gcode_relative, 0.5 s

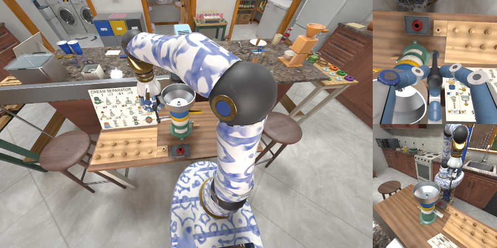R 410 239 396, 0 0 -100, 46 89 0, 16, tips 0 -16 145, 14 8 145, -13 8 145. Base. Head -6 54. Camera 12 143 801, 58 -7 -81, -11 -99 0

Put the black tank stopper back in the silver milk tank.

G91 G1 X61.5 Y-46.4 Z75.0 A0.0 B0.0 C0.0 S1.2
